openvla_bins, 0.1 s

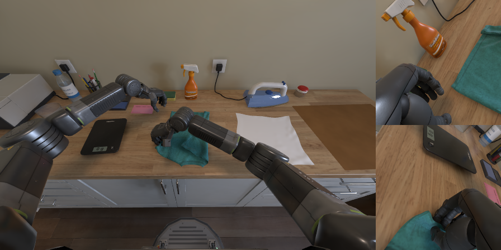R -124 91 666, -1 67 75, -94 -26 22, 1, tips 16 43 121, 21 59 124, 4 59 124, -13 59 122, -28 61 109. L -143 -94 727, 5 62 79, -57 67 -48, 32, tips 15 -23 125, 21 -70 125, 4 -70 125, -12 -71 122, -28 -73 109. Base. Head 0 48. Camera 1480, 0 -67 -74

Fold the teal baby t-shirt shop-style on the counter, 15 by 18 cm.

129 129 128 128 128 128 0 128 129 128 129 127 127 128 126 128 128 127 128 128 127 128 128 128 128 128 128 128 85 128 128 128 128 128 128 128 128 128 128 128 128 128 128 128 128 128 128 128 128
